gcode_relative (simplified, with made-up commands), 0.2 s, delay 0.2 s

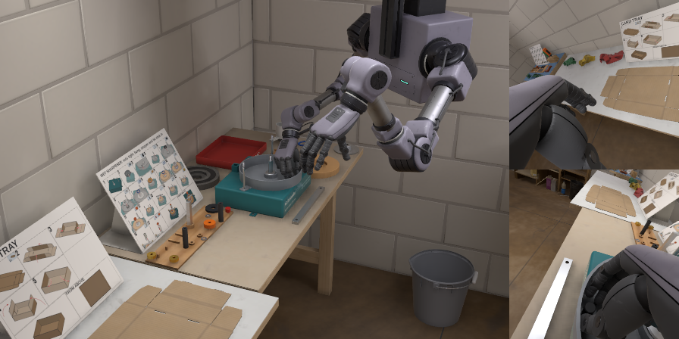R 265 -295 105, -15 27 -95, 87 49 0, 21, tips 15 29 124, 22 65 125, 5 65 125, -11 40 66, -27 37 59. L 593 425 527, 0 0 -100, -100 0 0, 96, tips 15 12 123, 26 -105 124, 5 -106 125, -16 -106 122, -40 -102 103. Base. Camera 1382 1669 1202, -39 -81 -43, -90 44 -1

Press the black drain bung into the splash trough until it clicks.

T1 G91 G1 X0.0 Y0.0 Z0.0 A0.0 B0.0 C0.0 S12.2
T1 M100 (thumb) 0.0 -1.3 0.1
T1 M100 (index) 0.0 -1.0 0.0
T1 M100 (middle) 0.0 -2.2 0.0
